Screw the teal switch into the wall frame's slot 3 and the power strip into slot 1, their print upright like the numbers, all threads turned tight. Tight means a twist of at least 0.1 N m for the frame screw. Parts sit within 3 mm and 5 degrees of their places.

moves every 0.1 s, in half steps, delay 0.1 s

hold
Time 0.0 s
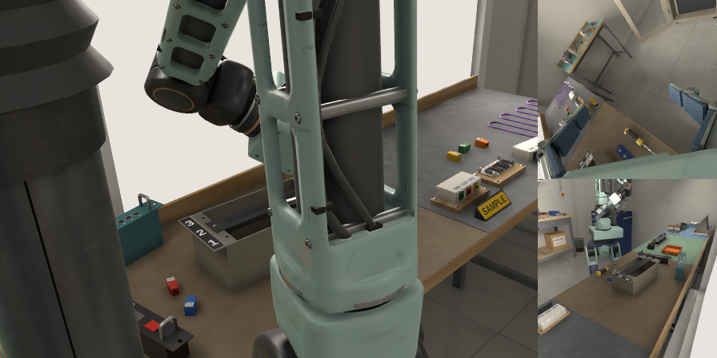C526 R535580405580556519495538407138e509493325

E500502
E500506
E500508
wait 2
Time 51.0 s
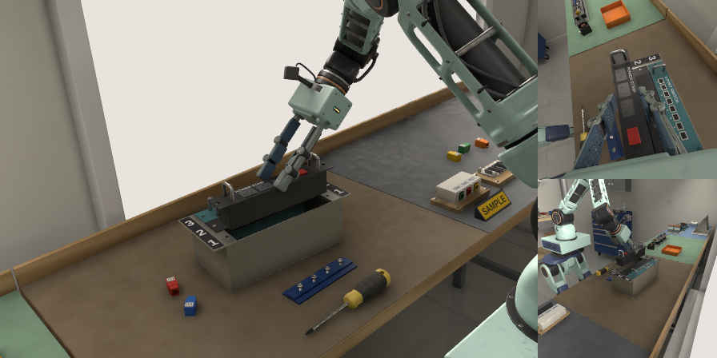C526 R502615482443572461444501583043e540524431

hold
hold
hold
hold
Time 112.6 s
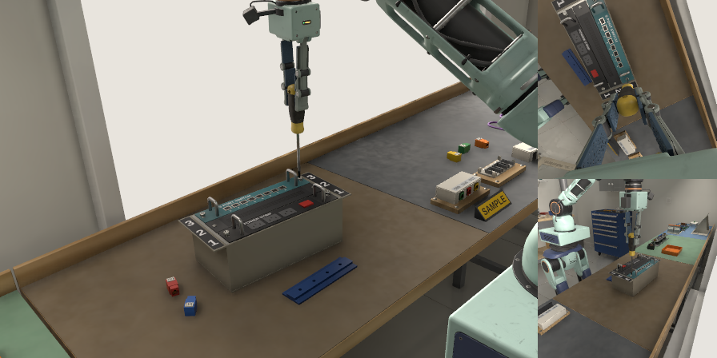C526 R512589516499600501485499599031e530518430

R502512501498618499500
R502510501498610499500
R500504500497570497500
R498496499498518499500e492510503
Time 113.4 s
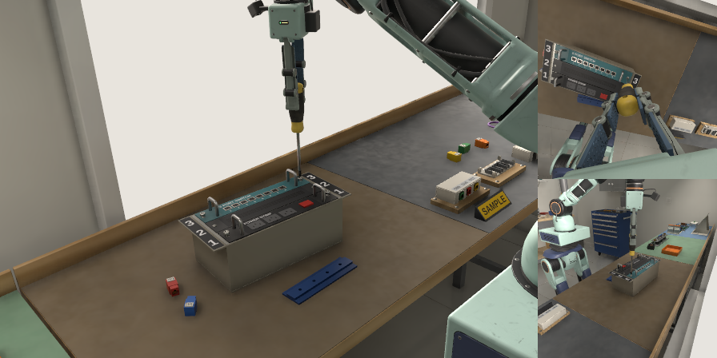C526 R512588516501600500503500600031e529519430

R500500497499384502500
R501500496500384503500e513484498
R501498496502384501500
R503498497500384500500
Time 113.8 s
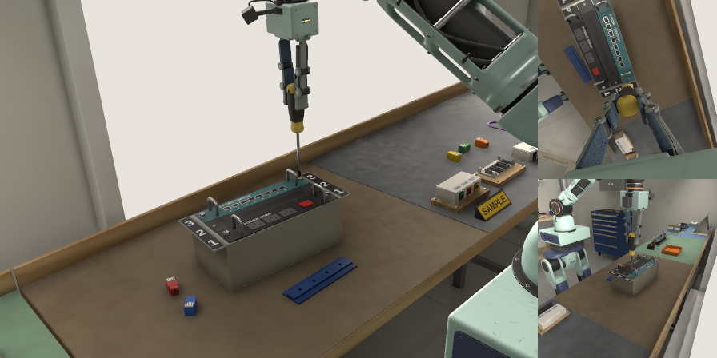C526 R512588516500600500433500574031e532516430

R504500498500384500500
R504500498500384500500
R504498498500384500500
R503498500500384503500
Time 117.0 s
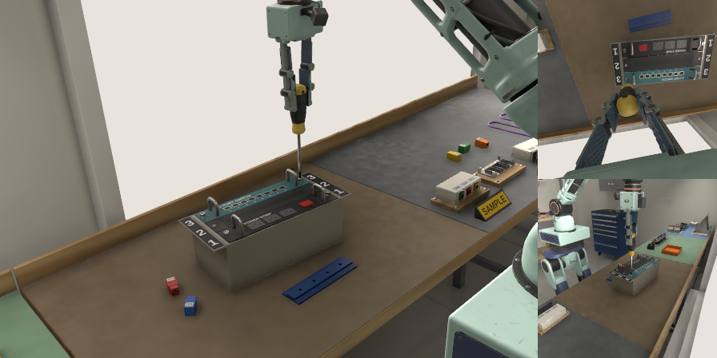C526 R513589515499600500415499448031e539512432

R496510499500618497500e474514491
R496510499498618499500e477516493
R497510500498618499500e477518496
R496510502498618499500e477520496
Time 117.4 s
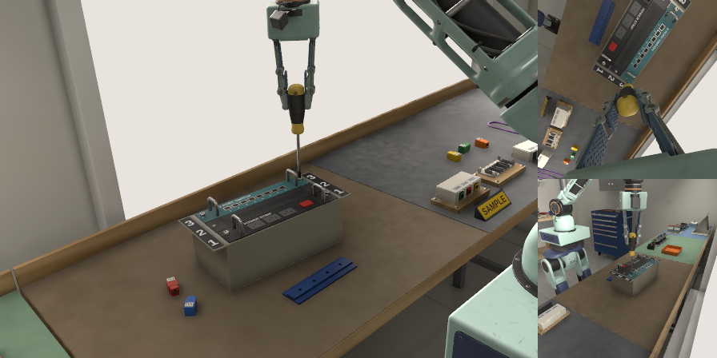C526 R512589515499600501405499532031e534514430

R496510502498618499500
R497510503498618499500
R497510503498618499500
R497510503498618499500
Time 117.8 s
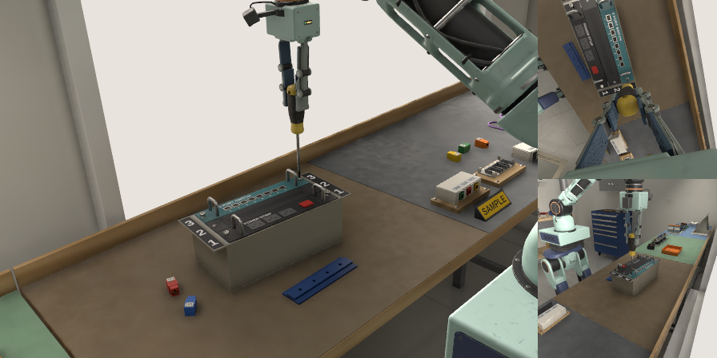C526 R512589516500600501475499597031e531518430

R499510502498618499500
R500510503498618499500e479524500
R500510503497610500500e480526501
R500498503500570500500e492510501
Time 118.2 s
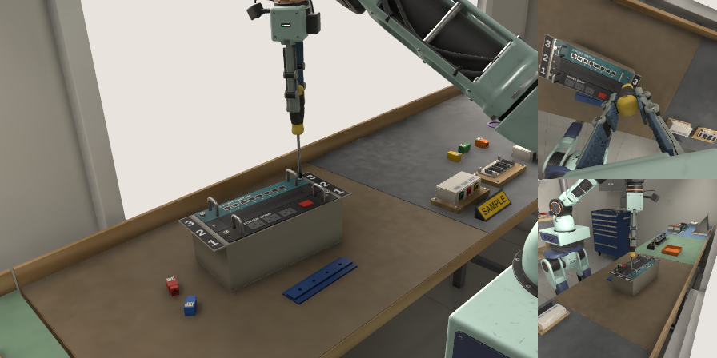C526 R512590517500600500548500588031e527522430

R498490499500516500500
R497488497500456500500
R498494499502408501500
R498498499502388501500
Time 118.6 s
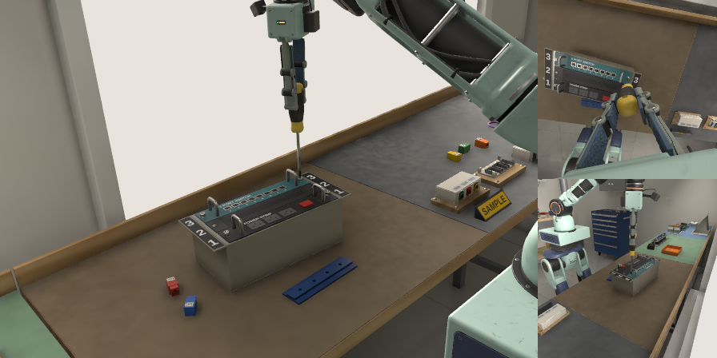C526 R511588517500600500513500599031e528520430

R501498496500384500500e511486499
R501500496500386500500
R501500496499384502500
R503498497499382502500
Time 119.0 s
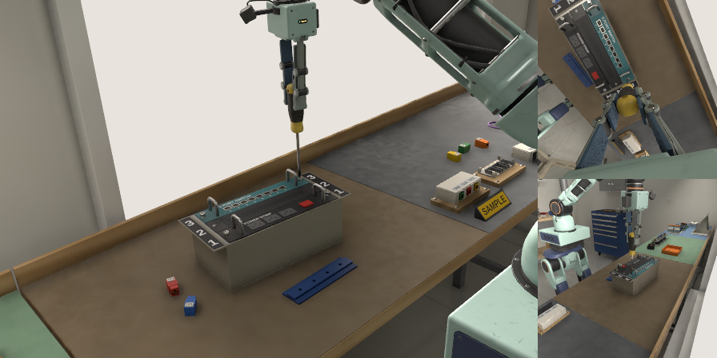C526 R512589516500600500441500581031e531517430

R503498497502384501500
R503500497502386501500e514484499
R503498497500384500500
R503500500500384500500
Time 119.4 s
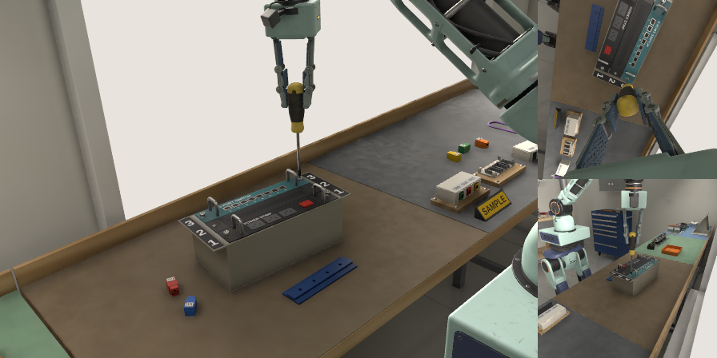C526 R512588515500600500400500507031e535513430

R504498501500384500500
R504500501500384500500
R503498503500384503500e516492506
R503500503499382502500
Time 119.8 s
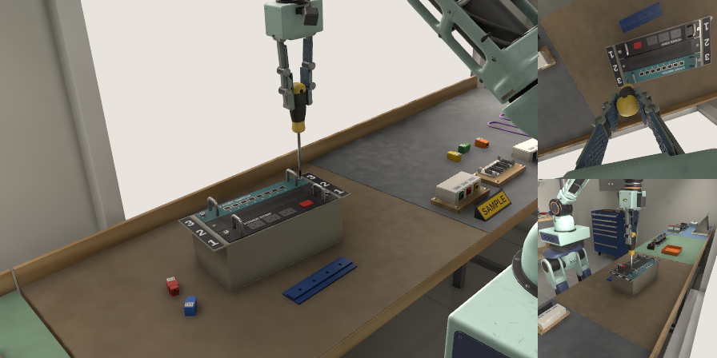C526 R513588516500600500431500427031e540511432

R502500501500384500500
R502500504502384501500
R502498504502384501500
R502498504502384501500
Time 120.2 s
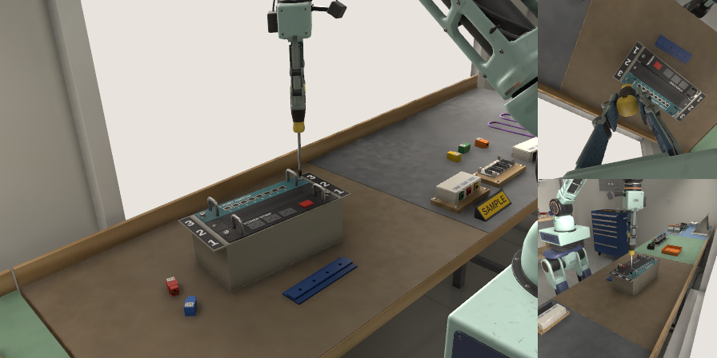C526 R513588516500600500513500401031e544510434

R500500503500386500500
R499500502500384500500
R497500503500392500500
R499498502502432501500e505500504
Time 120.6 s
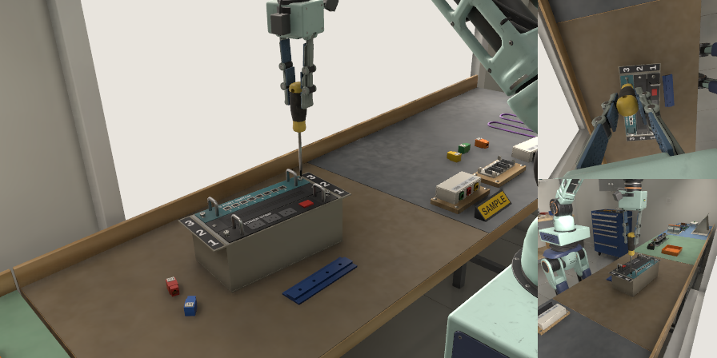C526 R513588517500600500586500449031e548509437

hold
R498500499500496500500
hold
hold
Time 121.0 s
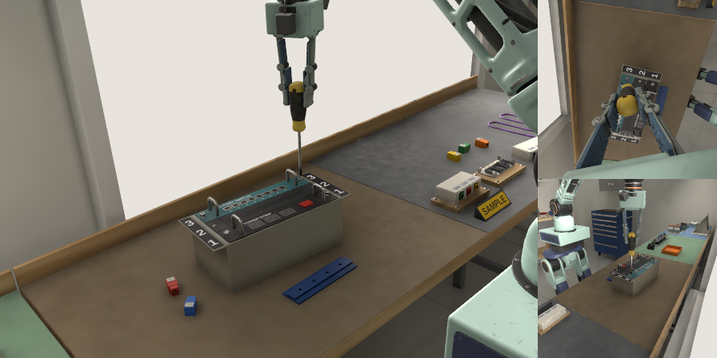C526 R513588517500600500588500453031e548510437

R500508500
R500514500500508500500
R501512498500548500500
R503504497500592500500
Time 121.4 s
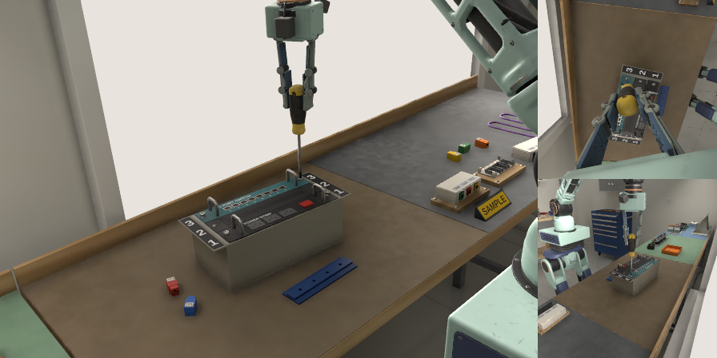C526 R513590517500600500580500440031e548510436

R503502497498612499500
R501502496498618499500
R498502496498618499500
R498502496498616499500e474508488
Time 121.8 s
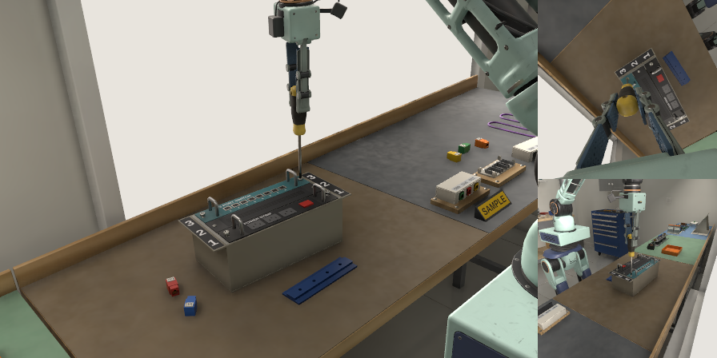C526 R514590516500600501506501400031e544510434

R498504496498616499500
R497504495498616499500
R495504496498614499500
R496504499498616499500
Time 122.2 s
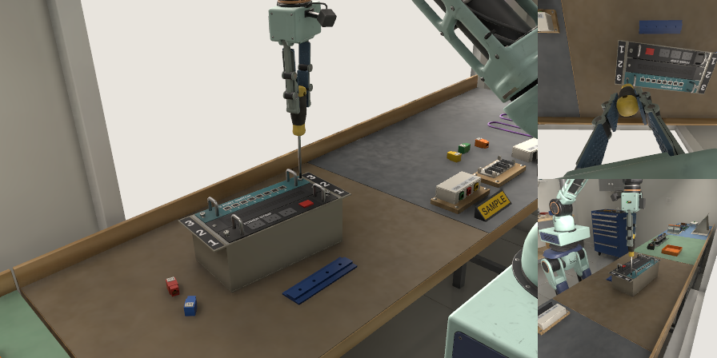C526 R513590515500600501421501439031e539511431

R496504499497618500500
R496504499499616502500e477514493
R496504499500616500500
R494504500498616499500
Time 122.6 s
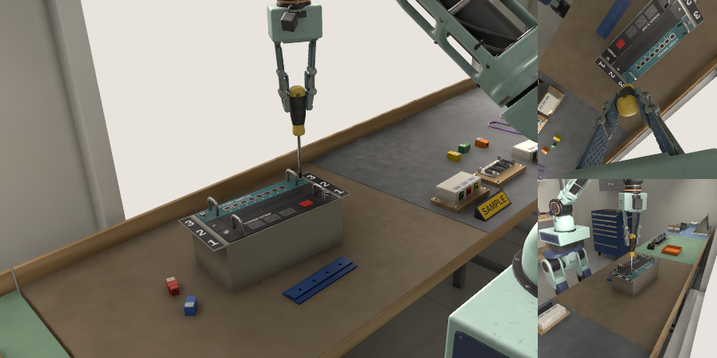C526 R512590515500600501401500512031e535514430

R496504502498616499500
R496504502499618502500
R496504502500618500500e479518497
R497504503500616500500
